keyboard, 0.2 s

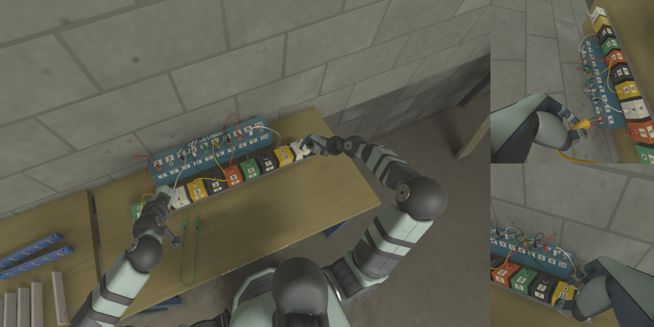R 165 846 482, -56 82 -15, -25 1 97, 16, tips 12 19 104, 13 59 105, 5 36 62, -8 34 56. L -297 728 262, -51 83 23, -40 1 -92, 3, tips 13 -29 104, 13 -50 105, 6 -38 52, -8 -37 47. Base. Camera 1915, -6 89 46, 100 6 0

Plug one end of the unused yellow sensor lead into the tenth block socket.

L> d7 r26 s9 i2 e12 j4 x3
